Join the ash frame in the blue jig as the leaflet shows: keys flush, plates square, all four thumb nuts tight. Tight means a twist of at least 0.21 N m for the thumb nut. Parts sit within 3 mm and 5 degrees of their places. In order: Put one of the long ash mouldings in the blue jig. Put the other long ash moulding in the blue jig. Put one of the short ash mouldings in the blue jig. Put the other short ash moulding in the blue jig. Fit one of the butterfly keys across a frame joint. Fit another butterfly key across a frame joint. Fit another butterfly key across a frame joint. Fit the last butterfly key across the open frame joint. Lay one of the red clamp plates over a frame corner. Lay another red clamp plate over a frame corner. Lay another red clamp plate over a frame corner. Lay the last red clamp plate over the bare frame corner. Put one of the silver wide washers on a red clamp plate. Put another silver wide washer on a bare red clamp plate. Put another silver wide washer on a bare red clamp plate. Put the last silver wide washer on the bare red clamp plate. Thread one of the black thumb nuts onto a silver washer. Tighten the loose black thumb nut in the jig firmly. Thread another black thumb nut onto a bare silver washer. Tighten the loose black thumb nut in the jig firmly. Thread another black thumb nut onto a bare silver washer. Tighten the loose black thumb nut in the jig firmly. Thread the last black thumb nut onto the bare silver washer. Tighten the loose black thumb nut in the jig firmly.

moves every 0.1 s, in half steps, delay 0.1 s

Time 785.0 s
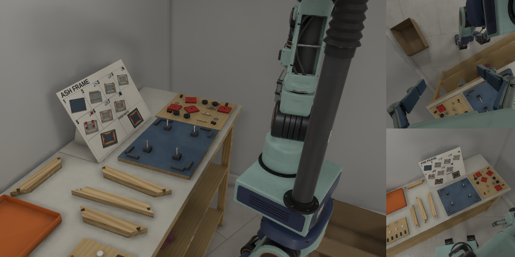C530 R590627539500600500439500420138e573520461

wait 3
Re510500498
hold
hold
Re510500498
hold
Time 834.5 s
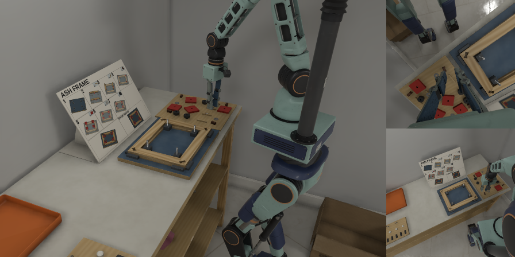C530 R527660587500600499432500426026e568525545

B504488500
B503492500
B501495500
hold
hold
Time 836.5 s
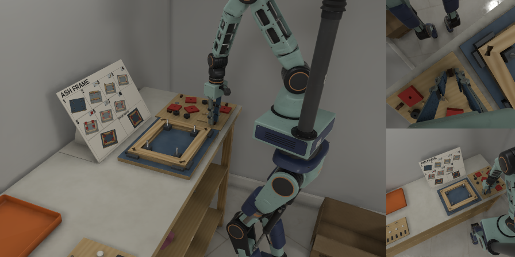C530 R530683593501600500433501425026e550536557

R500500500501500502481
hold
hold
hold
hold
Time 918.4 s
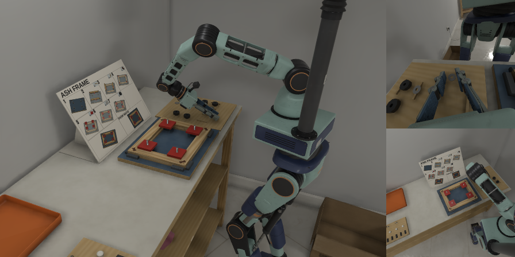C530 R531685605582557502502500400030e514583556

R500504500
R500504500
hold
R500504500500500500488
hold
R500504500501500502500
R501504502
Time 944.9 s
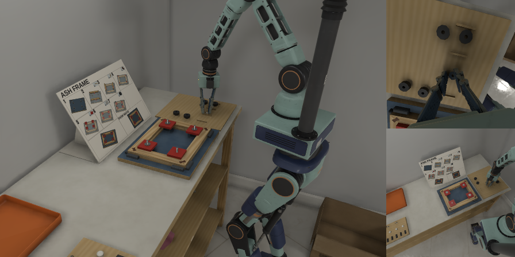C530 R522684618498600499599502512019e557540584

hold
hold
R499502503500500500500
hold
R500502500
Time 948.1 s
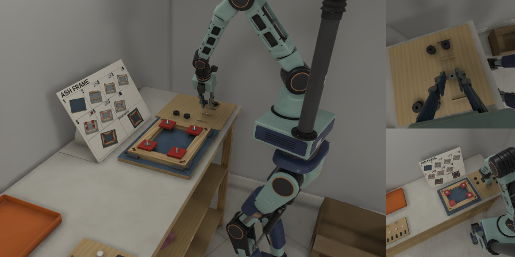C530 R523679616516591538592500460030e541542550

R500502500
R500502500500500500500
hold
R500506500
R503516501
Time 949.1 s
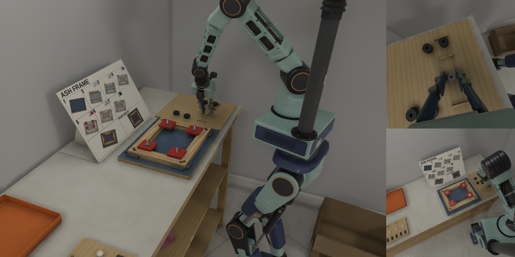C530 R523685616517591539591500460030e536546550

R499506498498500501488
hold
hold
hold
hold
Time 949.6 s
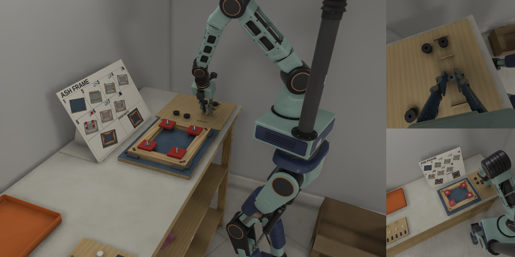C530 R523685616517591538591500460023e536546551

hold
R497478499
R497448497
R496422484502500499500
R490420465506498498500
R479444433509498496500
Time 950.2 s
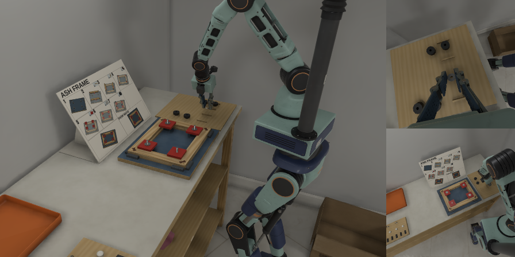C530 R522672614516591539592501460023e548537546

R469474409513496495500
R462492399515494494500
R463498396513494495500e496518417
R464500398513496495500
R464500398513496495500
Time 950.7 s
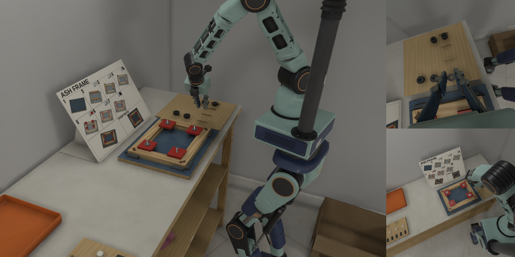C530 R514666589518584551594501465022e549539525

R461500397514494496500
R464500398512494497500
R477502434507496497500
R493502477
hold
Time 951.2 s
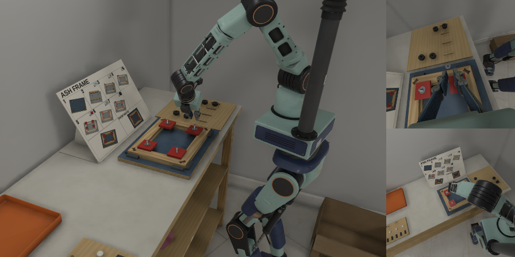C530 R506666565518578560595502469018e549544512

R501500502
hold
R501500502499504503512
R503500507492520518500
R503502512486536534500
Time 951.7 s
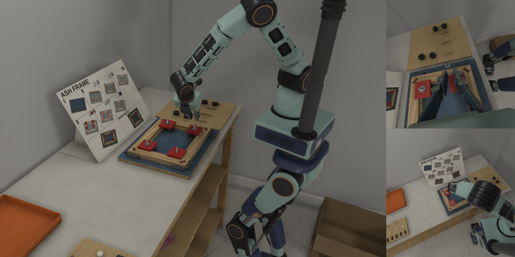C530 R506667566518579558594504466025e550543514

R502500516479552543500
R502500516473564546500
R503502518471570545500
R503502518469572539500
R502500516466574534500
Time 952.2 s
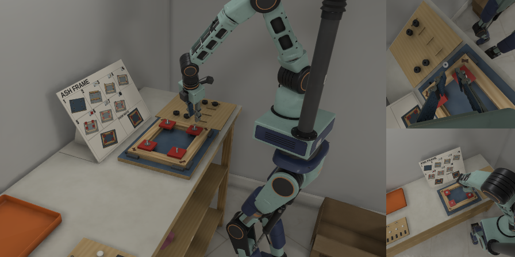C530 R507667570508595531554522419030e556533530

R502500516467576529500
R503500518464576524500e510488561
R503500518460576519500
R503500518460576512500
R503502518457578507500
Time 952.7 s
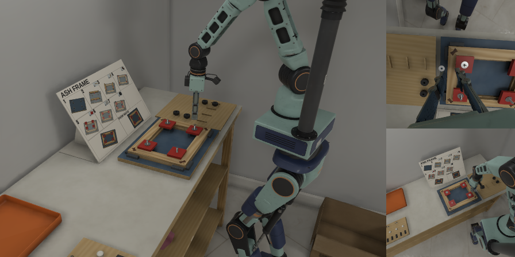C530 R508667575495600495481494402030e558530548

R502502516455574501500
R502502516451574497500
R502502516450572490500
R502504516451568486500e457538557
R503506518447568481500e452548561
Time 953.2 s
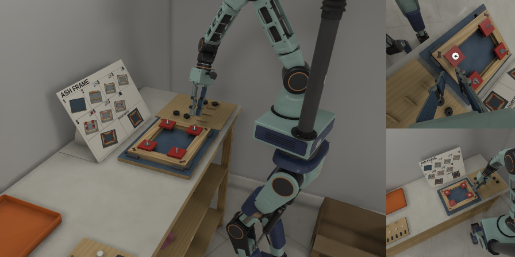C530 R508667580483590460422463449030e550537563

R503508518444564475500
R503510518444560469500
R503512518445556467500
R504518516448550468500
R504526514453540470500
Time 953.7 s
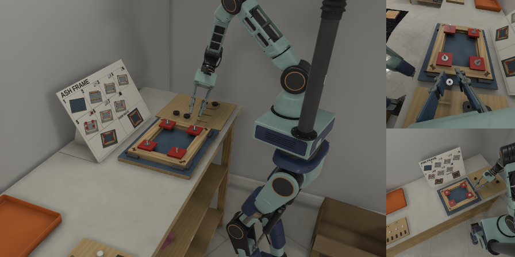C530 R509670585474568431404481519030e539554583

R502540510469524478500
R502542504488510492500
R501526497
R500508500500500500500
R500500500
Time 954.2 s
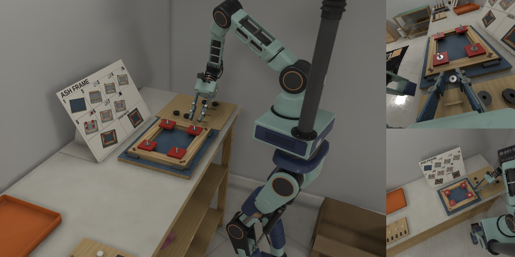C530 R509678586470557423407500536030e535565591

hold
R502502499
R499510498500502500500
R498518494499502498500
R498520496e488516498
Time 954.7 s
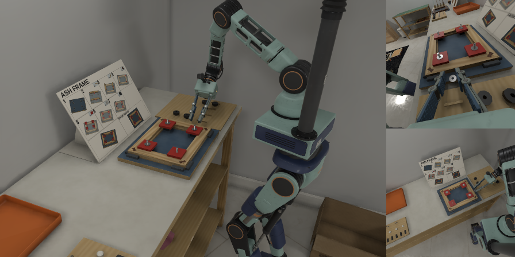C530 R509679586470557423407500537030e535566592

R497518499
R498514501
R500508500
hold
R500504500502500499488
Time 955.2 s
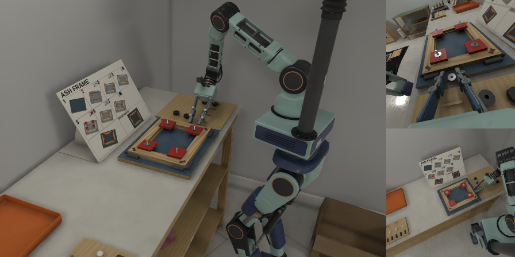C530 R509682585470557423407501537030e533569592

hold
hold
hold
hold
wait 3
R500478500
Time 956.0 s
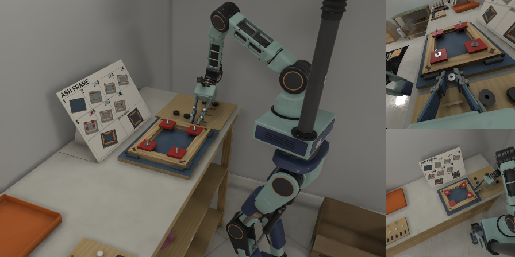C530 R509682585470557423407501537022e533568592

R499452498
R497428488
R492422471
R484444442498498501500e511448448
R475470415498496501500
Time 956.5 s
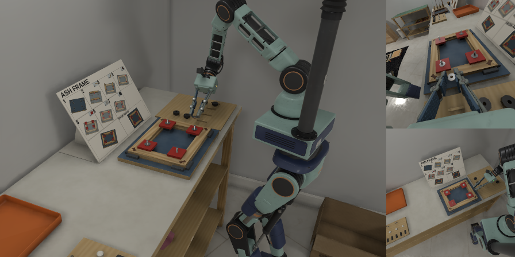C530 R508667581470558424407500537022e538554582

R469490405
R469498405500496500500
R472500401500496500500
R472498401498496501500
R472498401498496501500e494488448
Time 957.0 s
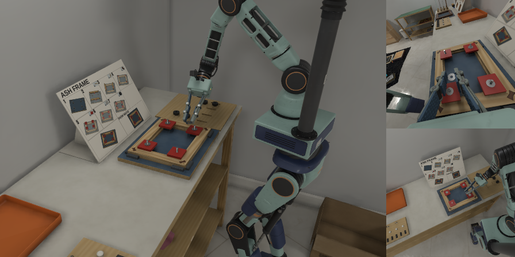C530 R500665554473557423406501533022e538548568

R471500404500496500500
R470502402
R472502406500498500500
R476502417
R480506430500498500500
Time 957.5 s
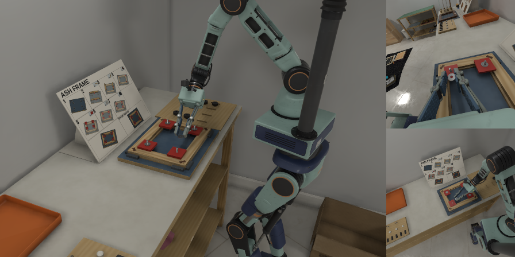C530 R493665528476558422405501530022e538545556

R486514450
R490518465499498503500
R493512483
R498504496500500500500
hold
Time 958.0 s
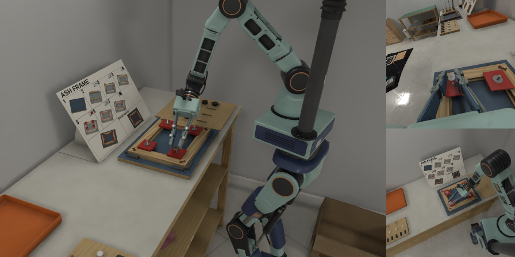C530 R490668517477557421404501529022e535547553

R500500500
R501500502e499502492
R505502511
R508504518
R506506519
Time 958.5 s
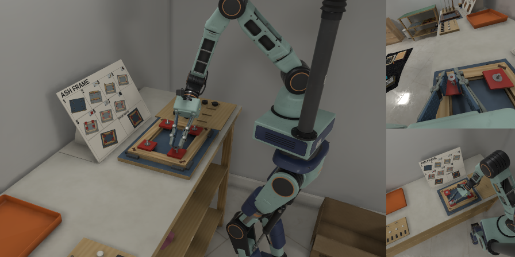C530 R491669519477557421404501529022e535548553

R505506513
R502504506
hold
hold
R499502498502500499500
R499504498
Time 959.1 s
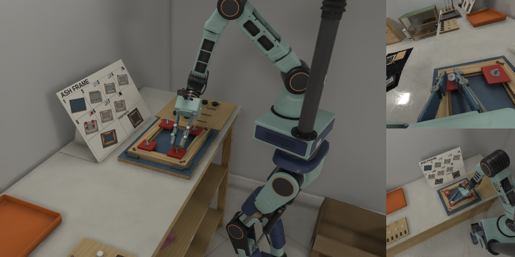C530 R492670521477557421404501529022e534548554

R500506500
R500508500
R500506500
hold
hold
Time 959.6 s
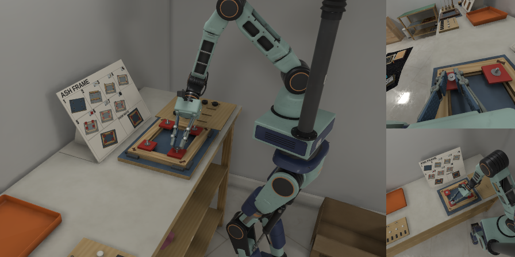C530 R491671521477558422404501529022e534549554

R500514500
R500524500499498498500
R498520501
R501508502500500500510
R500500500501502502508
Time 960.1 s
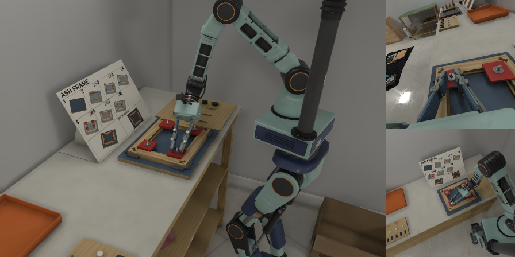C530 R491675521478557421404502528022e531553554

R500500500
R500500500500500500500
hold
hold
R501496502
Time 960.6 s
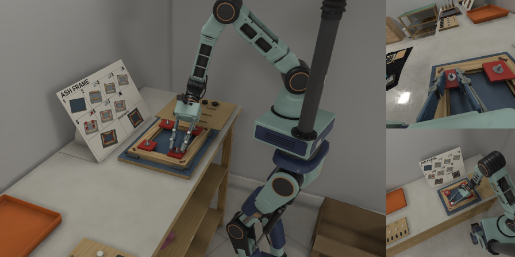C530 R491675521478557421404501528030e531552555

R500472504503498501500
R502450514508492508510
R508456544523476525500
R509474574537458541500
R508488588543448545500
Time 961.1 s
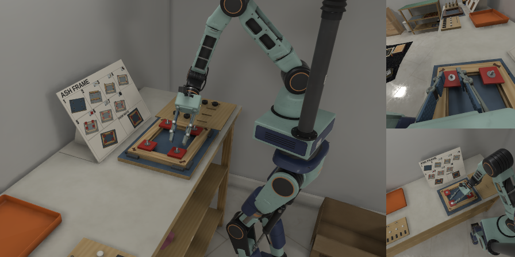C530 R492667528479564426402485515040e540543554

R507498590544444544500e525480498
R510502591544440543500e519484499
R510502591544436538500
R511502593542434534500
R508502592541434531500
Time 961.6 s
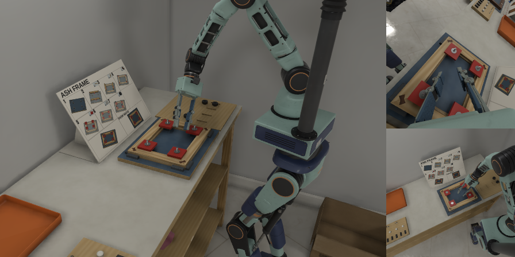C530 R494666553485583446426454451040e546538555

R510502591541430526500
R511500589540430523500
R510500591536428520500
R509502589536426513500e499502503
R507502590536424509500e496504500
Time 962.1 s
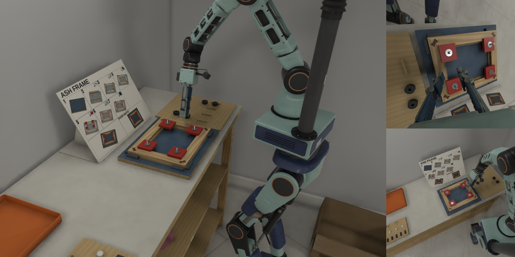C530 R497666578492595470488469406040e548537558

R509504589534422508500e495504504
R509510585529428503500
R508516577526436500500
R506524556521450498500
R506530541516464498500
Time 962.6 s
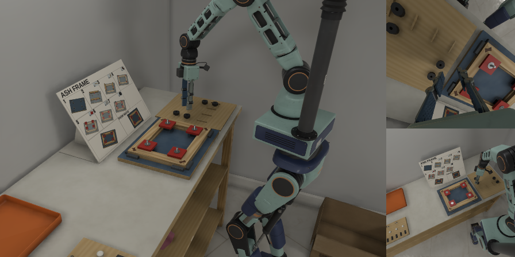C530 R498669601499600494552495415040e546539561

R503540523510480498500
R501542508504492500500
R502526504
R500508500500500500500
R499500498
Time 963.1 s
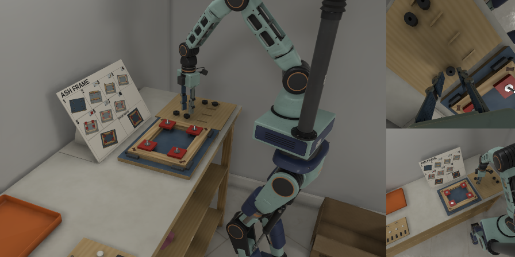C530 R499677606501600500564500423040e542543563

hold
R500502500
R497512499500502500500
R497524497500504500500
R497530499
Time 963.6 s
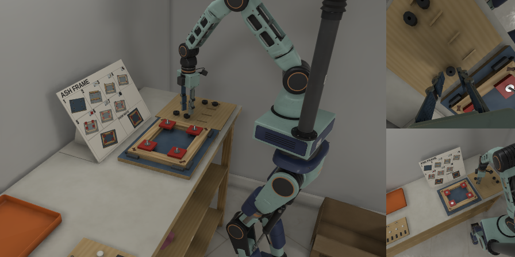C530 R499679605501600500563499422040e540545564

R500526500
R500516500
R500506500501500502481
hold
hold
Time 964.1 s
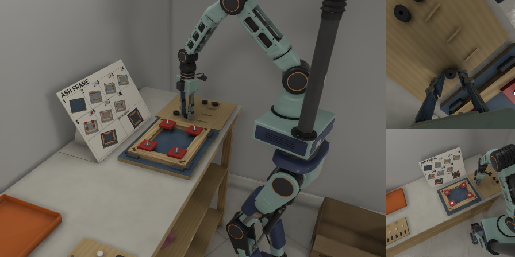C530 R499684605500600500562500422033e539546565

hold
R500494500
R500466500
R499434498500496500500e527470476
R494422485499474498500
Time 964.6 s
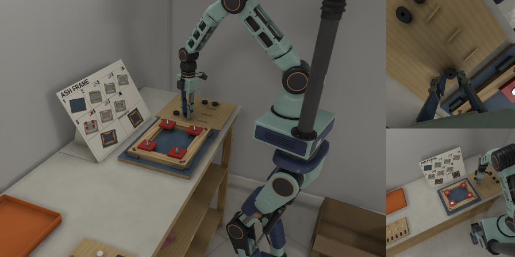C530 R499679605500600500563500422029e542542562

R484428472499448498500
R478452462499426498500
R475478454500414500500
R475494454500412500500
R474496452500410500500e504498498
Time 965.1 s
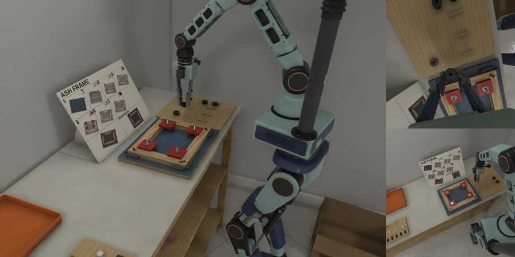C530 R494665596500600500596500473029e549537560

R474498452498410501500e499500498
R473500451498410501500
R474502452500408500500
R474502452500408500500
R474504452498410501500
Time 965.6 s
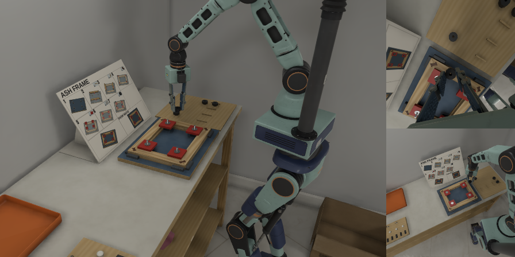C530 R487665582500600500582500557029e549537560

R475506454498412501500
R478510464500426500500e494510526
R483514470500442500500e495514539
R491510484498468501500e496510528
Re500502511
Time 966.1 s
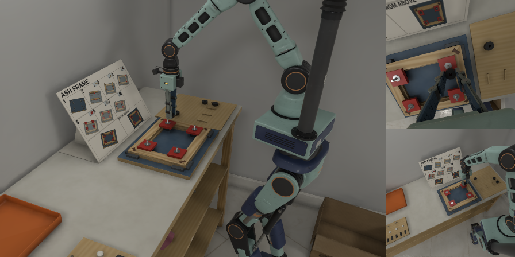C530 R481667572501600500527500596029e547540567

hold
R500500500500500500500
R498500501
R490504506e495510513
R481506512e490516524
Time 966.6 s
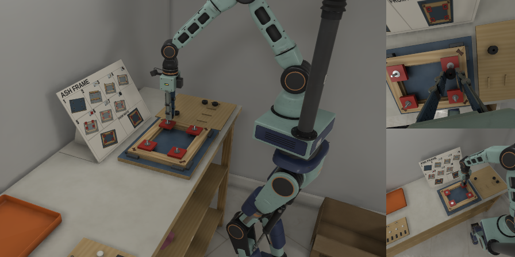C530 R480667572500600499525501597029e547540568

R485504511e492512516
R494502502e498502505
hold
hold
hold
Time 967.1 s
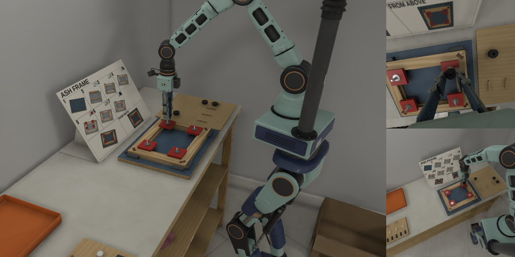C530 R478668573500600499526501597029e545542570

R500504500
R500508500e499506509
R500512500e499508513
R501512502e497506514
R500510500e498506512
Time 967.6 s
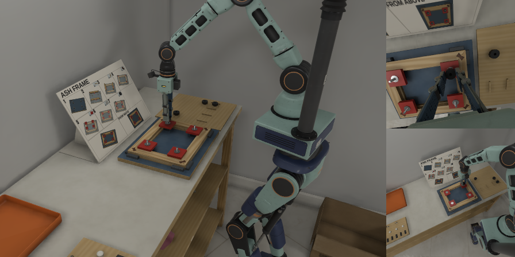C530 R478670573500600499526501597029e545543573

R501510502e498506512
R501508502e498506512
R501506502e500504511
R501506502e499504507
R501508502e498504505
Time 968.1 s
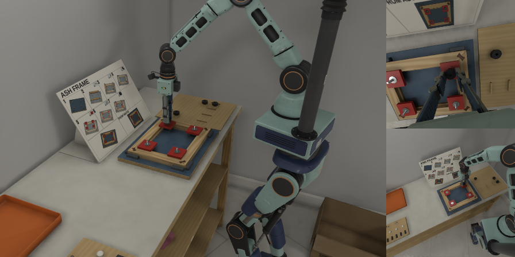C530 R478672573500600499526501597029e545544575

R500500500
R501500502
hold
hold
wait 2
R501500502502550499506
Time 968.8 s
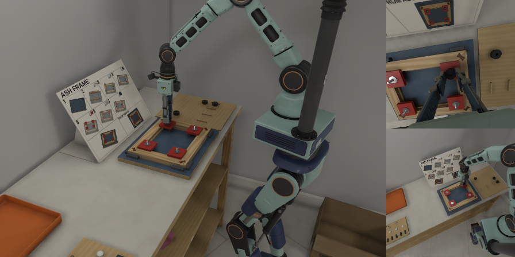C530 R478672573500600499526501597029e545544575

R501500502502598499500
R501500502500614500500
R501500502500616500500
R501500502502618499500e490494454
R501500502502618499500
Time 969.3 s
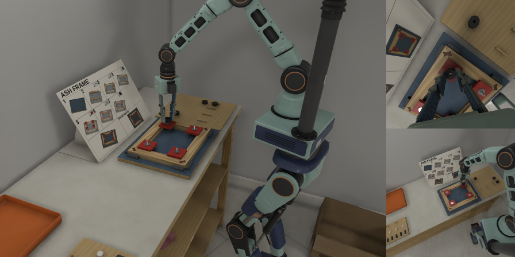C530 R478672573500600499596501528029e543543566

R501500502502618499500
R501500502500616500500
R501498502500616500500
R501498502502616499500e489502457
R501498502499618498500
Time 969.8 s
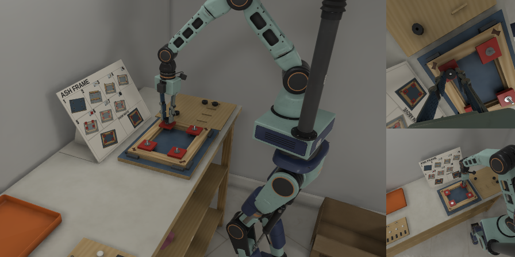C530 R478672573500600499566500425029e541542556

R502498499499616498500
R502498499500616500500
R502498499500616500500e491508456
R502498499499616498500
R502498499499616498500
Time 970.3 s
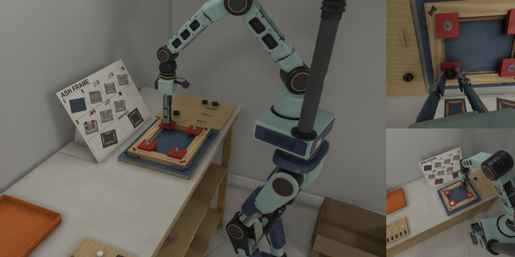C530 R478672574500600499462499407029e539544546

R501498497500616500500
R501498497500616500500
R501498497499616498500
R501498497500616500500e489516457
R500498496500616500500
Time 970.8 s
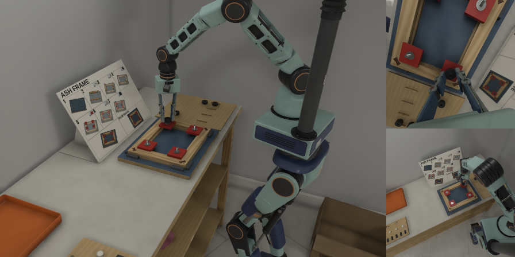C530 R478672574500600500400500493029e536548536

R498498496500616500500
R498498496498616501500
R498498496498616501500e489524457
R498496496500614500500
R498498494500598500510
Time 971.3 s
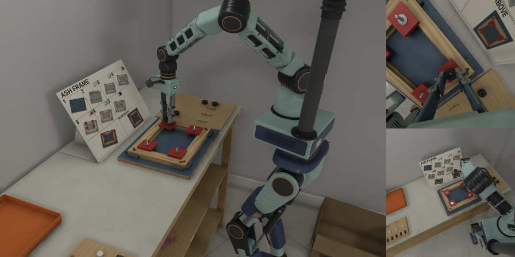C530 R478672574500600500450500587029e533554525

R498498496500516500509
R498498496500428500500
R501500502500390500500
R501500502500382500500
R500500500502384499500e509482533
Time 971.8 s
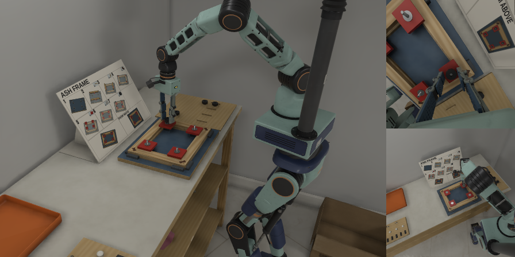C530 R478672573500600499413501549038e535550530

R500500500500384500500
R500500500500384500500
R499498503500382500500
R500500500500384500500e509488533
R500500500500384500500
